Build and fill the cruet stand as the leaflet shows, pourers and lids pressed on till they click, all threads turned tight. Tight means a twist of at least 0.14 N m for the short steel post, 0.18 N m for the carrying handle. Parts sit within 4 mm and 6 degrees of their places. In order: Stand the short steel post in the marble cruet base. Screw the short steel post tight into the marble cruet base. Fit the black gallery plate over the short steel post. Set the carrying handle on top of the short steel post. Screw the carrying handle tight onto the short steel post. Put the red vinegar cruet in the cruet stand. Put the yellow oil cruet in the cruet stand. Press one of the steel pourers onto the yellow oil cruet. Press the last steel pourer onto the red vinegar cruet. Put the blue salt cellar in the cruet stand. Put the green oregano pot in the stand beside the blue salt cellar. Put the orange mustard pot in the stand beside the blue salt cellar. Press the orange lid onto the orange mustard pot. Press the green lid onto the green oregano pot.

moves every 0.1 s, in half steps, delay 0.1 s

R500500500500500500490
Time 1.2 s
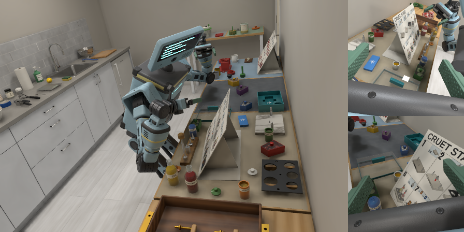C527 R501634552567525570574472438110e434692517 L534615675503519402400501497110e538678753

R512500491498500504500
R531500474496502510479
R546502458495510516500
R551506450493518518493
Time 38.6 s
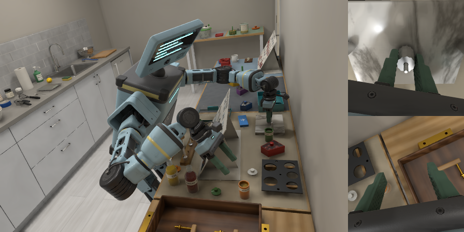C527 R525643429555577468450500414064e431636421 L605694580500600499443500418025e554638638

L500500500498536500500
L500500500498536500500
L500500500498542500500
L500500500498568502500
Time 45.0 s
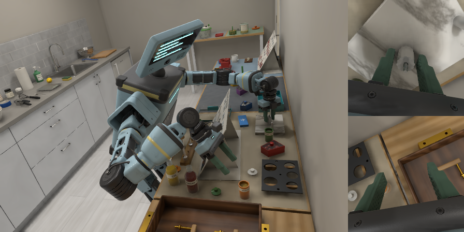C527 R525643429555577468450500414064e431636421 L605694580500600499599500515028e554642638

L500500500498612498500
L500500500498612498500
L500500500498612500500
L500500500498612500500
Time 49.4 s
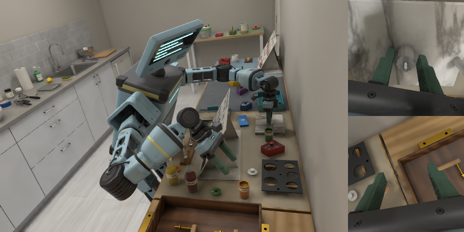C527 R525643429555577468450500414064e431636421 L605694580500600499526501596035e555635638

L500500500500388502500
L500500500502388502500
L500500500502388500500
L500500500502388500500
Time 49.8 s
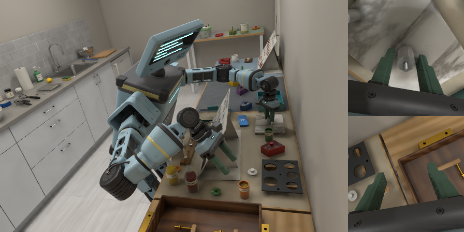C527 R525643429555577468450500414064e431636421 L605694580500600499447501585035e555637638

L500500500502388502500
L500500500502388502500
L500500500502388500500
L500500500502390500500
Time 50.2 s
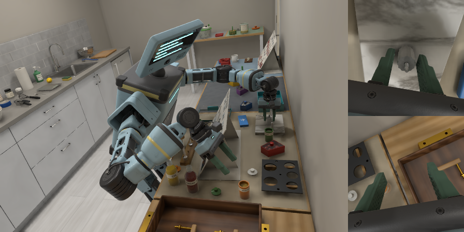C527 R525643429555577468450500414064e431636421 L605694580500600499402500519035e554638638

L500500500502390500500
L500500500500388500500
L500500500500388500500
L500500500502388502500
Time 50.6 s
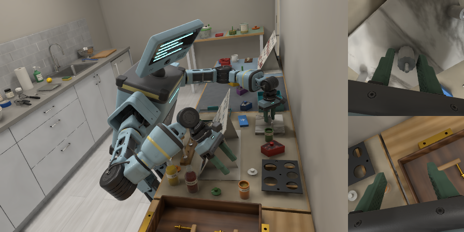C527 R525643429555577468450500414064e431636421 L605694580500600498419499441035e554639638

L500500500502388502500
L500500500502388500500e500498500
L500500500502388500500
L500500500502388502500
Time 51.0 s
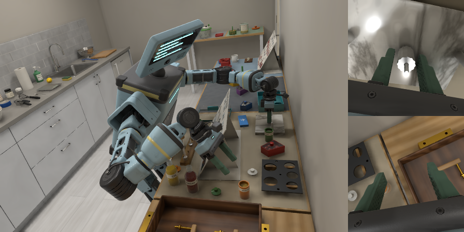C527 R525643429555577468450500414064e431636421 L605694580500600498489498401035e554639638

L498502500502388502500
L500500500502388500500
L500498500502388500500
L500500500502388502500
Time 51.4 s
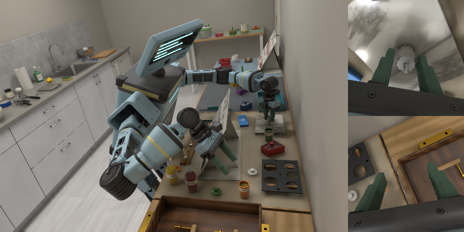C527 R525643429555577468450500414064e431636421 L605694580500600498566499425035e554641638

L500500500502390502500
L500500500502388500500
L500500500502388500500
L500500500502396502500
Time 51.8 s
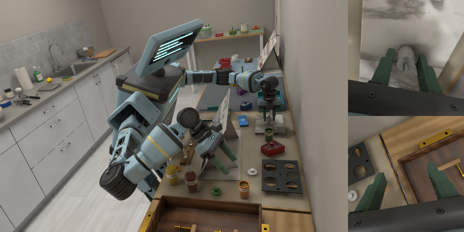C527 R525643429555577468450500414064e431636421 L605694580500600499600500497035e554642637

L500500500500434502500
L500500500500476500500
hold
L500500500
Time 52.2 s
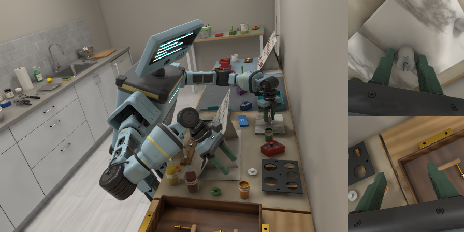C527 R525643429555577468450500414064e431636421 L605694580500600498593501536035e553643637

L500500500500508500486
L500500500500546500500
L500500500498586500500
L500500500498606498500
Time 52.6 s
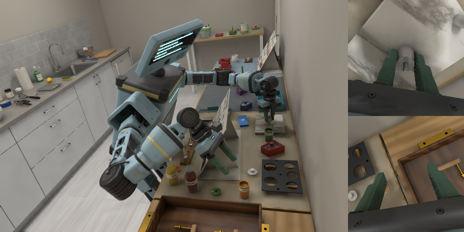C527 R525643429555577468450500414064e431636421 L605694580500600499599500514025e554642637

L500500500498612498500
L500500500498612500500
L500500500498612500500
L500500500498612500500
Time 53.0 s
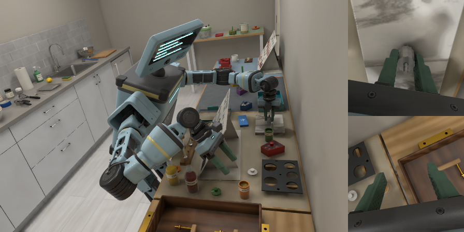C527 R525643429555577468450500414064e431636421 L605694580500600498578499437025e554641638

L500500500498612498500
L500500500498612498500
L500500500498612498500
L500500500498612500500
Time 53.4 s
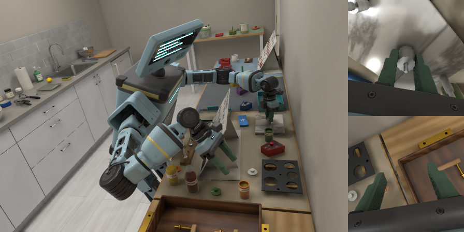C527 R525643429555577468450500414064e431636421 L605694580500600499507499400024e554640638

L500500500498606500500
L500500500498580500500
L500500500498554500500
L500500500498540500500
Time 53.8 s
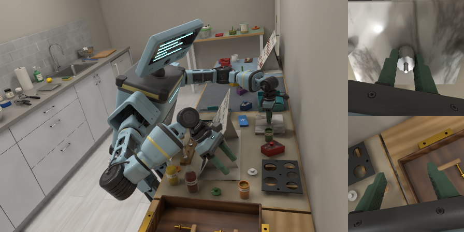C527 R525643429555577468450500414064e431636421 L605694580500600499443500418024e554639638

L500500500498536500500
L500500500498536500500
L500500500498542502500
L500500500498568502500
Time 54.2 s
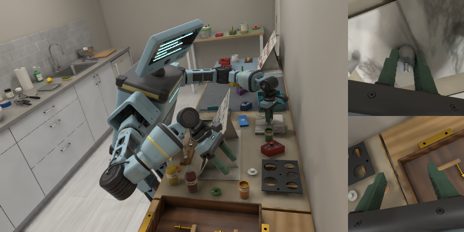C527 R525643429555577468450500414064e431636421 L605694580501600499422500437024e554639638

L500500500498594500500
L500500500498608500500
L500500500498612500500
L500500500498612500500
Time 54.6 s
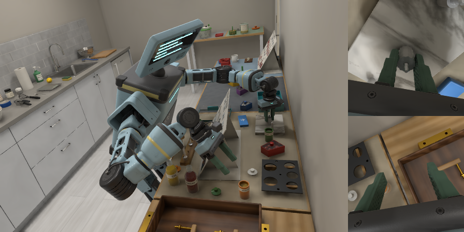C527 R525643429555577468450500414064e431636421 L605694580500600499400500501024e554638638

L500500500498606500500
L500500500498580500500
L500500500498554500500
L500500502500540500500
